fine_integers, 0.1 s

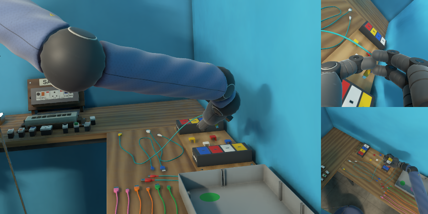R 837 -172 152, 18 91 -38, 77 11 62, 0, tips 0 -8 159, 15 4 161, -15 5 160. Base. Camera 340 -1481 537, 23 94 -24, 97 -25 -6
83699,-17166,15245,-11625,-20531,-14994,0,0,-801,15899,1517,417,16056,-1517,515,15983,0,0,0

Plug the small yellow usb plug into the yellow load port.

85948,-20432,15398,-12830,-17530,-14912,0,0,74,15301,1517,-298,15651,-1517,-86,15583,-1,-1,1
